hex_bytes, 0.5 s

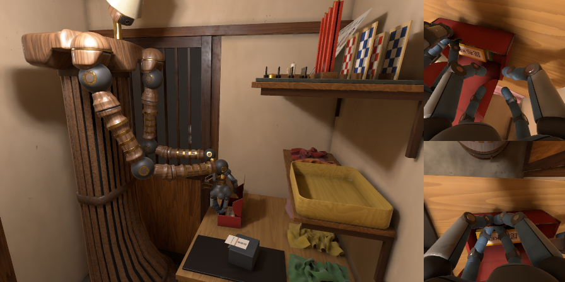R 63 746 1184, 1 100 5, 84 -4 54, 3, tips 0 -13 177, 12 -3 175, 1 9 178, -9 0 178. L 140 697 1309, 51 75 -42, -46 65 61, 56, tips 0 38 179, 38 0 179, 5 -38 179, -37 0 179. Base. Camera 1624, 0 26 96, 100 -2 0

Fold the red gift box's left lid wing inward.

800800800800800800FFF8008008008008008008008008008008008005568D1749657896874B448008008008008008007B87FE8008008008008007FE7FD
